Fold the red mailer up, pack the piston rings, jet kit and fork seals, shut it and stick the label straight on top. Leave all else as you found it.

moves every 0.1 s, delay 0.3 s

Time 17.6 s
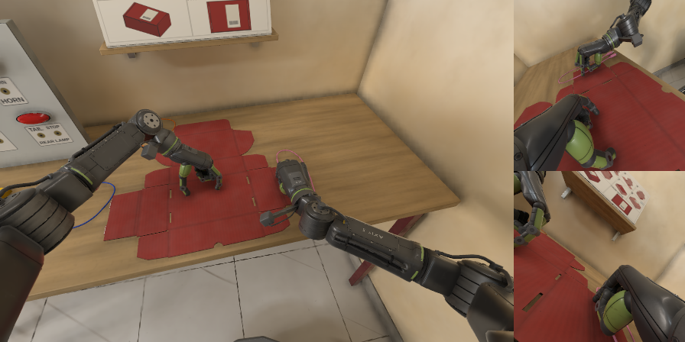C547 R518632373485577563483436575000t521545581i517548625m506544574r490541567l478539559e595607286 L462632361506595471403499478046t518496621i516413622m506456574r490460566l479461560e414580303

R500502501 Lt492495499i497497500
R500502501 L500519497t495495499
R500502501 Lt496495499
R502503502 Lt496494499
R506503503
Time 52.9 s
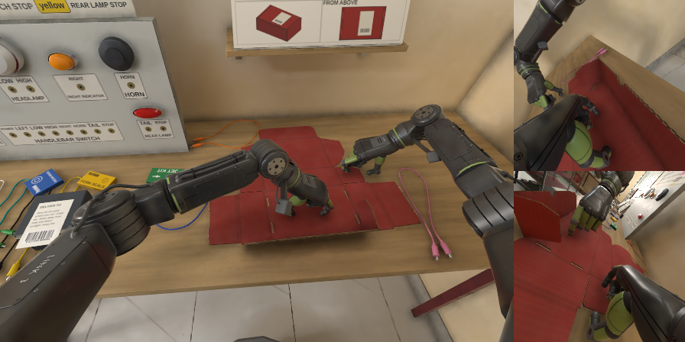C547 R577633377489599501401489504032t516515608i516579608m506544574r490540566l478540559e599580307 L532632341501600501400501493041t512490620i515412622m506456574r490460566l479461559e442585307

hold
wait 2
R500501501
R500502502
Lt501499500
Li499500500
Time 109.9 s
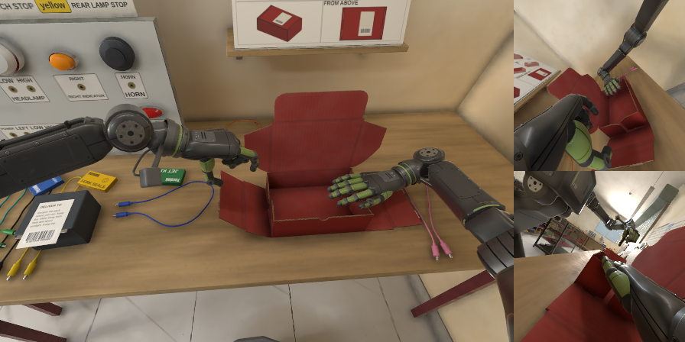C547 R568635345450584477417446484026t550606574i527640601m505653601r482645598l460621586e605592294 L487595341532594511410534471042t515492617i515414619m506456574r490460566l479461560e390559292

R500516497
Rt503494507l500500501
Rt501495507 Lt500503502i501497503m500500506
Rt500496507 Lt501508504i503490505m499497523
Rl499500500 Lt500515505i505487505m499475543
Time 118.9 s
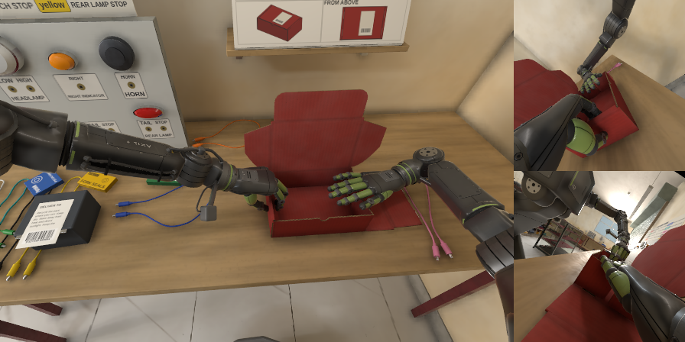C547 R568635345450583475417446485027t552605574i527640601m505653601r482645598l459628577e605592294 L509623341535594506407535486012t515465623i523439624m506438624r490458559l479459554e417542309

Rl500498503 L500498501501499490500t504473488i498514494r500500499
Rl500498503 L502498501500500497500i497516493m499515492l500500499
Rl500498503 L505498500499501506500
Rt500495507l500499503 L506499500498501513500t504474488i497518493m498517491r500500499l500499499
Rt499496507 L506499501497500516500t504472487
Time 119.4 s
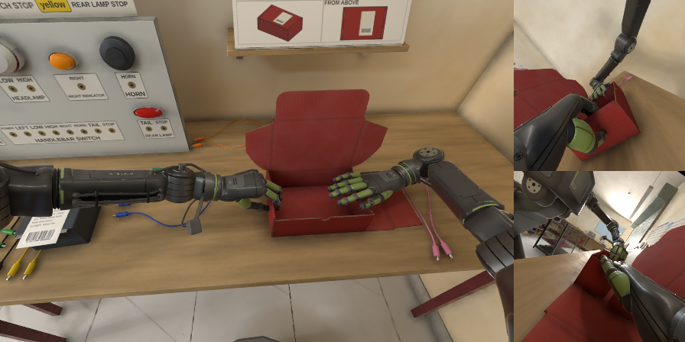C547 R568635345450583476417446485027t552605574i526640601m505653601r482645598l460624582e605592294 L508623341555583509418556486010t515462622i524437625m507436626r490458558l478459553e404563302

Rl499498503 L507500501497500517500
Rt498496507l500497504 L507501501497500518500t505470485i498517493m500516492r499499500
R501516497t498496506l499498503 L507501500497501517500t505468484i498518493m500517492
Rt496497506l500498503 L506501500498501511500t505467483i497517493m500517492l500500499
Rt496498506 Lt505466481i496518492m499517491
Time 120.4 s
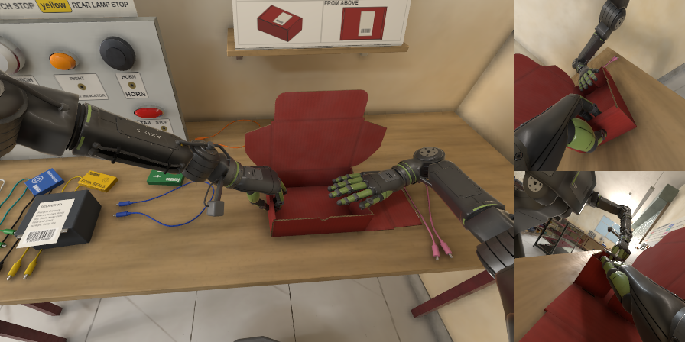C547 R568635345450584477417446484027t551606574i526641601m505653601r482645598l460623585e605592294 L509623341521598504404522484003t514462623i526445624m501443624r490458555l478458551e424534311

R503494498501502498500t499496506i500503496 Lt505473489i494509496m504509496
R502477500506504498500t499497505 Lt504477490i497509496m502508496
R501461502510506496500l500501500 Lt504479492i498508497m500506497
R502455500508507491500t505501497l500501499e527476481 Lt503481493
R504458498505508486500t506501496e525471485 Lt503483493
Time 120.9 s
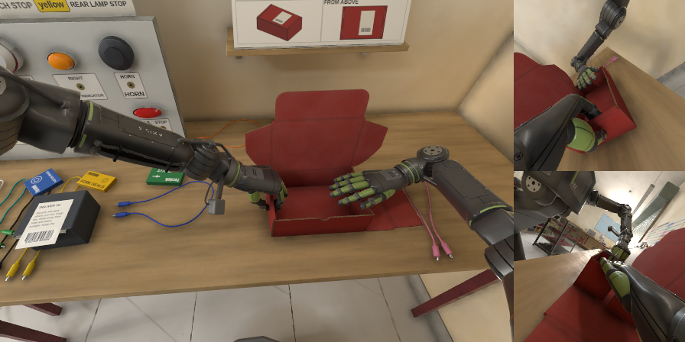C547 R568632344451585479416448485029t550603579i526639602m505653601r482645598l460622586e607591291 L509623341521598503403521485004t514462624i523444624m506442624r490457556l478458551e425533310

R505460498503508484500t505502495 Lt503484494i498509497m499506497
R505465499502507485500i500499500
R503479499502504492500i501503496 Lt503485494
R500493499501502498500t501500499 Lt503485495i499508497
hold
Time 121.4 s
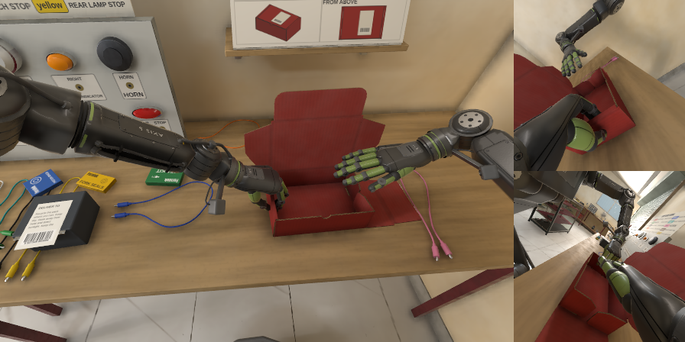C547 R570611345470595495405470492029t556603576i526641601m505654601r482645598l460622585e619579282 L509623341521598503403521484004t514461623i523443625m506441624r490457556l478458551e424533310

Rt500500499
Rt499500500 Lm500506498
Ri500499500 Lt503486495
R499498498i500503496
hold
R499498498
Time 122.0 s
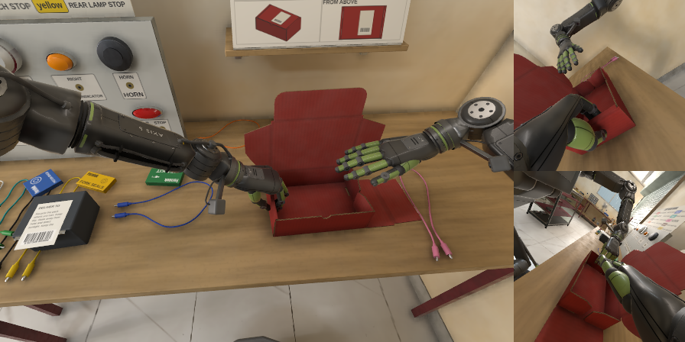C547 R571608345474597496404474494029t556604574i527641600m505654601r482645598l460623585e621575281 L509623341521598503403521484004t514461624i523443625m506441624r490457556l478458551e424533309

hold
Ri500499500
Ri500503496
L498503498t505477490i498513495m500510495r500501501
L498506498t507465480i497519490m499516491l501500501
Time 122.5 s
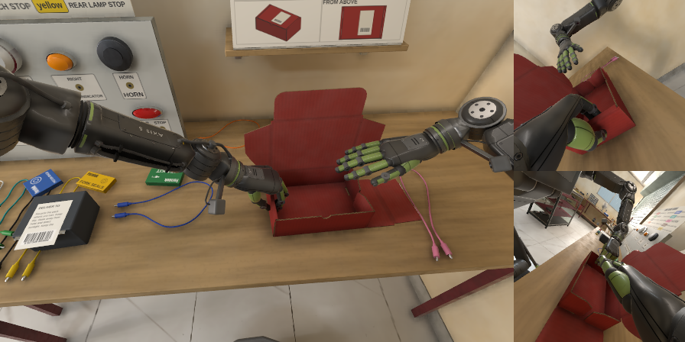C547 R571607345474597496404474494029t555604574i526641600m505654601r482645598l460623585e621575281 L509623341521598503403521484005t514461624i523442625m506441625r490457556l478458551e424533309

L499509498499500502500t507463479i496520490m499517491l501500500
Ri500499500 L499511498498500506500t507462478i494521489m499518490
Ri501502497 L499514497497500509500r500499500
Ri501503496 L500515497497501510500i493518492
L499516498497500510500t506462478i497520492
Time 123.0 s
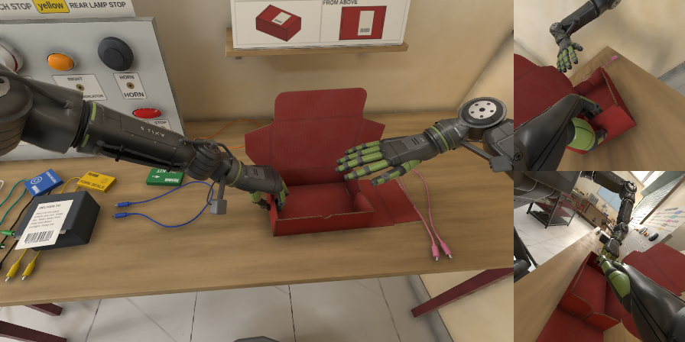C547 R571607345474597496404474494029t555604574i526641600m505654601r482645598l460623585e622575281 L509623342519598504403519484003t516461624i529444624m506442624r490457556l478459551e425533310

L499517499496500509500
L498517498496500508500i492517492
hold
L496517497498501503500
Li496518491m501516492
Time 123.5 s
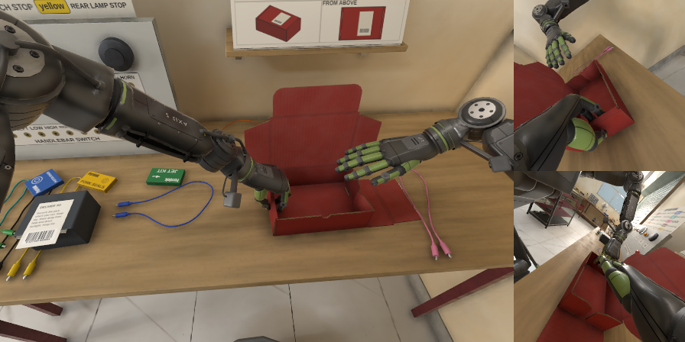C547 R571607345474597496404474494028t555604574i527640601m505654601r482645598l460623585e621575282 L509623342504600501401504484002t515461624i529445624m504443623r490456556l478458551e439524310

hold
hold
hold
L496506499499500497500t506464480i493515493m502515494
L494511497500500493500t505470485i494512495m502511496
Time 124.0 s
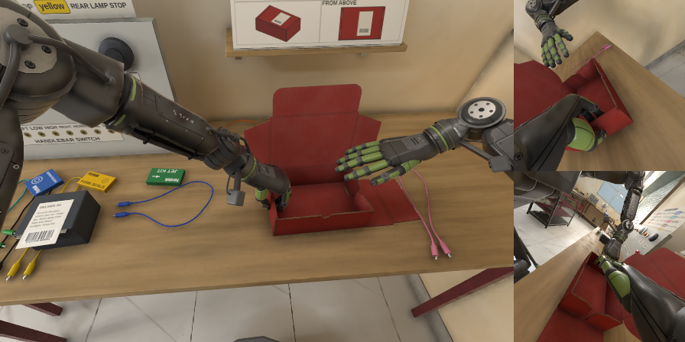C547 R571607345474597497404474494028t555604574i527640601m505654601r482645598l460623585e621575282 L509624342501600501401501484002t514461624i527445624m504443622r490456556l478458551e443522310

L493512496500500491500t504474488i495511496m500510496e464529506
L493509495500500491500t503477490i497510496m497508497e465530504
L495508495500500490500t503480492i497509497m499508497e469529502
L496506496500500490500t503481493i498509497m500508498e473526500
L497505496499500492500t504482493i499508497m500507497r500501499e480523500
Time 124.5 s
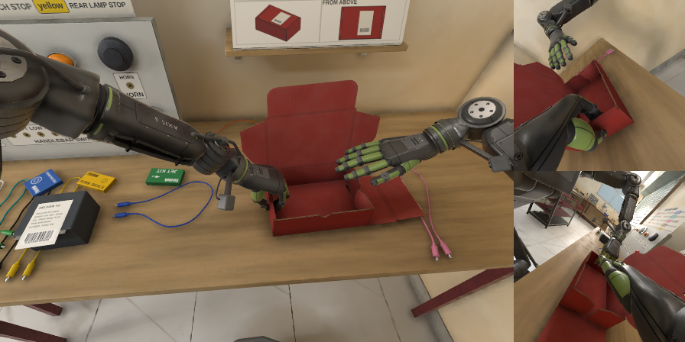C547 R571607345474597496404474494028t555604574i527640601m505654601r482645598l460623585e621575281 L508623341511599502402511484003t514461623i524443625m506442624r490456556l478458551e434526310

L498504496499500495500t504483494m500507498e483519499
L499504496500500497500t504483494m500506497e491513500
Lt504484495i498507498m500506498
hold
hold
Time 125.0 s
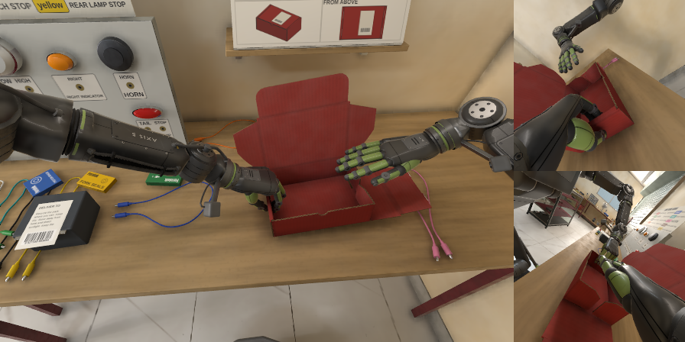C547 R571607345474597496404474494028t555604574i527641601m505654601r482645598l460623585e622575281 L507623340524597504404524485004t513462624i524443625m506442624r490456556l478458551e421536309

L499506496t505474489i498512495m499511495r500501500l500500501
Ri500499500 L499508496t507463478i497519491m499517490
Ri500503496 L500511496498500502500t508461477i496520491m499518490
L501514496497500507500t508461477m497519490
L501516495496500510500m497518491l500500499
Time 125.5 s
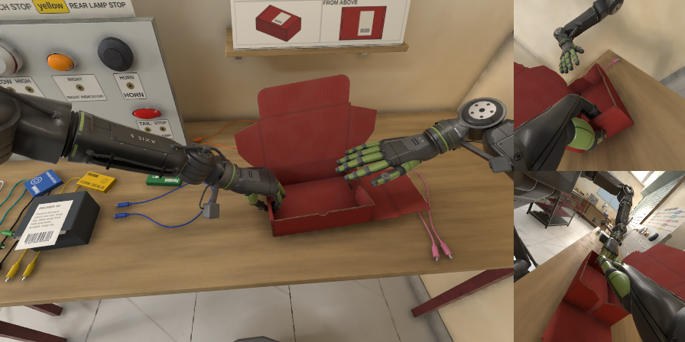C547 R571608345474597496404474494028t555604574i527640601m505654601r482645598l460623585e621575281 L507624341524597504404525485003t513461624i524443625m506442624r490457556l478459551e420537309

L500518495496500511500i491518492
L499519494495501511500
L498520494495501511500
Ri500499500 L497520495495501509500i494520490r500500501
Ri500503496 L496520495496500506500
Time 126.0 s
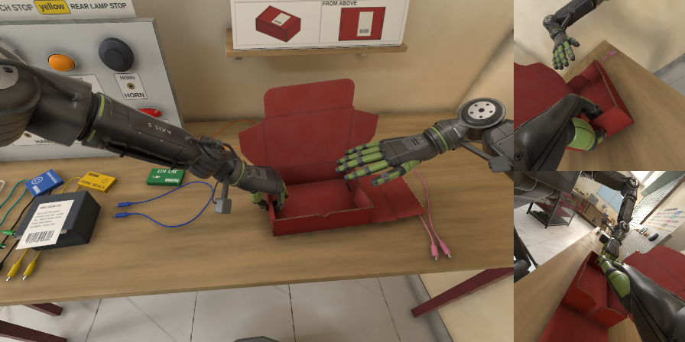C547 R571608345474597496404474494029t555604574i526641601m505654601r482645598l460623585e621576282 L508624342511599504402512483002t514460624i526444625m507442624r490457555l478458551e429530311

hold
hold
hold
Ri500499500 L493518494497501498500t506464479i492517492m498517491
Ri501503496 L493516493497501494500t505470486i493514495m499513494
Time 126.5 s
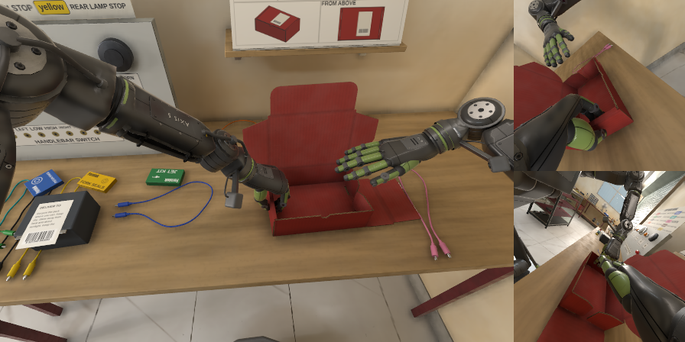C547 R571608345474597497404474494028t555604574i526640601m505654601r482645598l460623585e621576282 L508624342502600502402502483002t514460624i528444625m507442624r490457554l478459551e440523310

L492514494498501492500t504475489i496512495m500511495
L493512495498501491500t505479491i500511496m501510496
L495510494498501491500t504481493i499510496m499509497
L496508494499501491500t504483494i498509497m499508497
Ri500499500 L497507494499501493500t504484494i498508497m499507497
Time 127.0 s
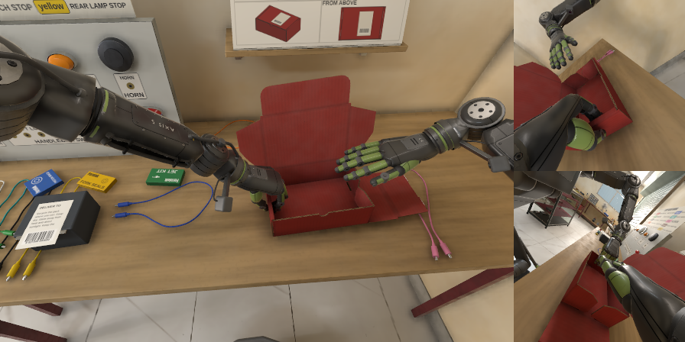C547 R571608345474597496404474494028t555604574i527641601m505654601r482645598l460623585e621575281 L507624341512599502402512484003t513460623i524443625m507442624r490457555l478459551e432527310

Ri500503496 L498506494499500495500t504485495m500506498
Ri500503496 L499505494498500497500
Lt504486495i498507498
hold
Li499507498
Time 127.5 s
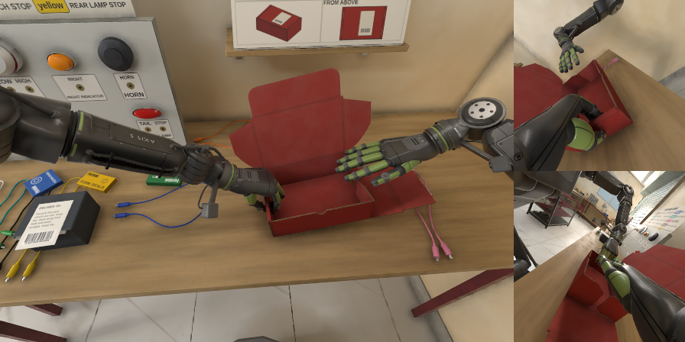C547 R571608345474597496404474494028t555604574i526640602m505654601r482645598l460623585e622575281 L507624340525597503404525484004t513461624i524443625m506442625r490457556l478458551e420537309

hold
Lt503487496
L499506496t504483494i498509497m500508497l501500501
L499508496t506471486i497515493m499513493r500501501
L500511496t508460477i496520490m499519490
L500514496498501504500
L501516496498501509500i497520491
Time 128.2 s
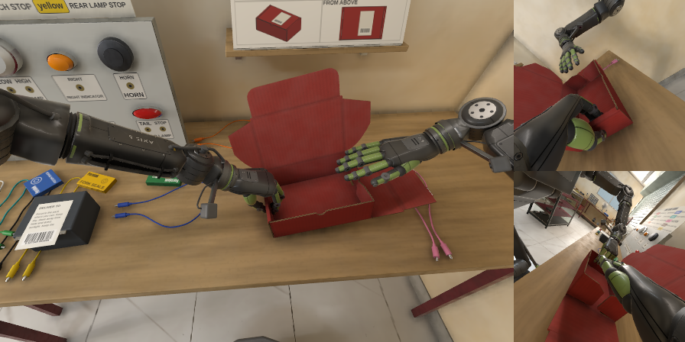C547 R571608345474597496404474494028t555604574i526640601m505654601r482645598l460623585e622575281 L507624340525597502405525484004t513461624i524443626m506442625r490457556l478459551e419538309

L501517498498500512500
L501518498497499513500t510461477r499500500
L499519498497499512500
L497520497497500511500
L495520497497500508500
